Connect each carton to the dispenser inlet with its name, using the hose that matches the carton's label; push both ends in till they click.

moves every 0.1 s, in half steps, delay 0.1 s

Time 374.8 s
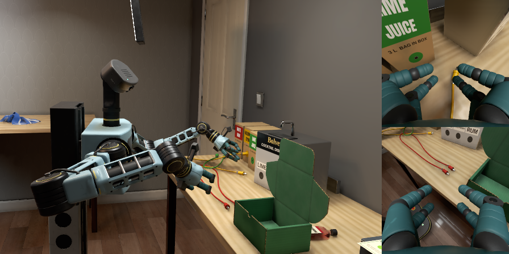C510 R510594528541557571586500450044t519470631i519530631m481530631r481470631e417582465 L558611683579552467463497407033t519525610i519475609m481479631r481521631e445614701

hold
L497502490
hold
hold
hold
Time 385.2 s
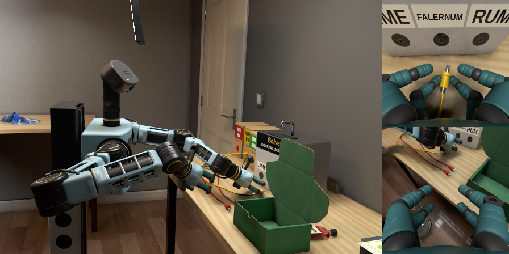C510 R510594527541557571586500450044t519470631i519530631m481530631r481470631e417582465 L573624610578551535541500409033t519525610i519475609m481487633r481513631e489588656

Lm500503497r500497500
Lm500505496r500495500
Lm500506496r500492500
Lm500510495r500489499
Lm500512495r500489498
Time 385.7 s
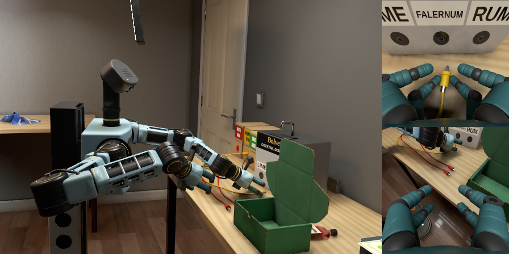C510 R510594527541557571586500450044t519470631i519530631m481530631r481470631e417582465 L573625610578552535541500409033t519525610i519475609m481485632r481514632e489588656

Lm500515495r500488496
Lm500516495r500488494
Lm500515496r500490495
Lm500515495r500492495
Lm500516494r500491495
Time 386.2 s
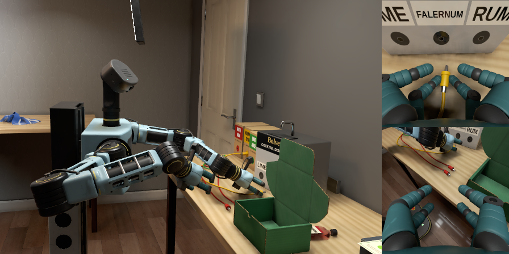C510 R510594527541557571586500450044t519470631i519530631m481530631r481470631e417582465 L573625610578552535541500409033t519525610i519475609m481486632r481513633e489588656

hold
hold
hold
hold
L502496503500496500500
L506490506498492501500e504482486
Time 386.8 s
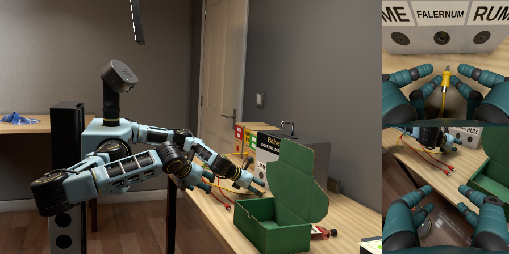C510 R510594527541557571586500450044t519470631i519530631m481530631r481470631e417582465 L573625610578552535541500409033t519525610i519475609m481488632r481515632e489588656

L513478511499486503500e505470476
L519466517498480504500e506458467
L523456519498476504500e506458455
L523456519498476504500e504462454
L518464515498480504500e503476457
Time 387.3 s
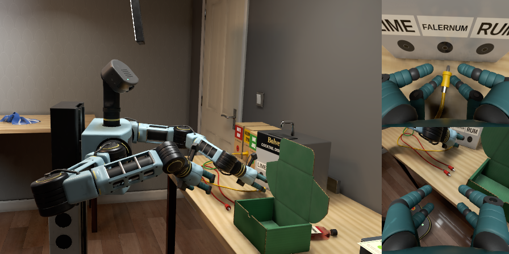C510 R510594527541557571586500450044t519470631i519530631m481530631r481470631e417582465 L576621613573553542550500413033t519525610i519475609m481488632r481515632e490582651

L511474512498486504500
L505484509498492501500
L501490506
hold
hold
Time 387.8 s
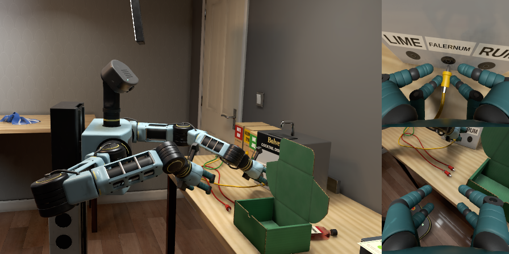C510 R510594527541557571586500450044t519470631i519530631m481530631r481470631e417582465 L579616615568555548558500418033t519525610i519475609m481488632r481515632e490579645

hold
hold
hold
hold
hold
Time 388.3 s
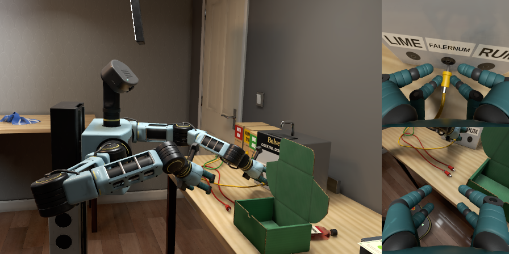C510 R510594527541557571586500450044t519470631i519530631m481530631r481470631e417582465 L579615615568555548558500418033t519525610i519475609m481488632r481515632e490579645

hold
hold
hold
hold
hold
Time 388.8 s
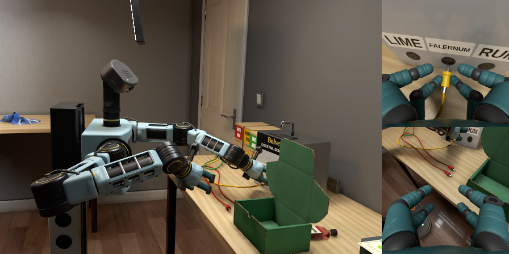C510 R510594527541557571586500450044t519470631i519530631m481530631r481470631e417582465 L579615615568555548558500418033t519525610i519475609m481488632r481515632e490579645

hold
hold
hold
hold
hold
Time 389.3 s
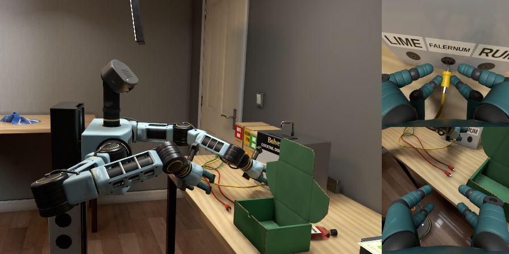C510 R510594527541557571586500450044t519470631i519530631m481530631r481470631e417582465 L579615615568555548558500418033t519525610i519475609m481488632r481515632e490579645

hold
L504498507
L509498511
L511498512
L510498510
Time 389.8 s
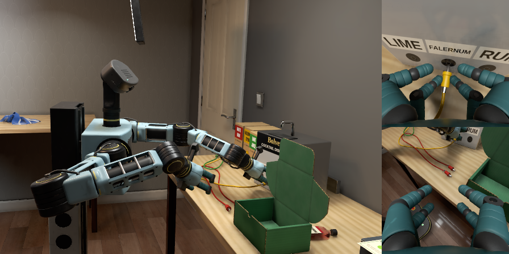C510 R510594527541557571586500450044t519470631i519530631m481530631r481470631e417582465 L580615616568555548558500418033t519525610i519475609m481488632r481515632e490579645

L509498508
L507498508
hold
hold
hold
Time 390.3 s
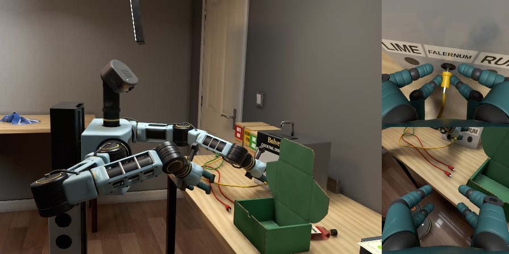C510 R510594527541557571586500450044t519470631i519530631m481530631r481470631e417582465 L582615617568555548558500418033t519525610i519475609m481488632r481515632e490579645

L504500502
hold
L504500502
hold
hold
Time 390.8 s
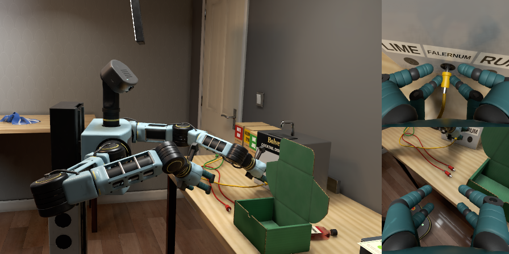C510 R509594527541557571586500450044t519470631i519530631m481530631r481470631e417582465 L582615617568556548558500418033t519525610i519475609m481488632r481515632e490579644

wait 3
L494498501
L486498496
L486502496
L491504496
L497502499
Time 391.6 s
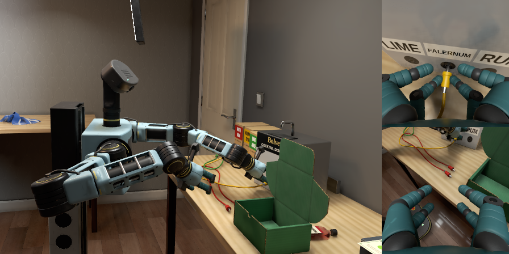C510 R510594527541557571586500450044t519470631i519530631m481530631r481470631e417582465 L581616616568555548558500418033t519525610i519475609m481488632r481515632e490579645

L502500503
L506500506
L507500508
L507498508
hold
